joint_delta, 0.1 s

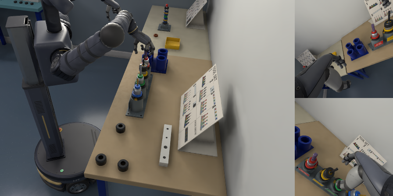R joints 138 30 -114 113 92 -82 98, 494 -112 270, 0 0 -100, 93 -36 0, 60, tips 15 9 124, 24 85 126, 7 84 126, -10 40 66, -21 39 59. L joints -31 102 67 123 100 -80 31, 420 301 302, 0 0 -100, -96 26 0, 46, tips 15 -16 124, 24 -77 125, 6 -78 125, -10 -40 66, -21 -39 59. Torso joints 601. Base. Camera 107 -1230 937, 28 71 -65, 95 -31 6

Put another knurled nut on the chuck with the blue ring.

R523604508577488511419499t500500500i500500500m500500500r500500499l500500500 L500501500500500500501501t500500500i500500500m500500500l501500500 B500500500
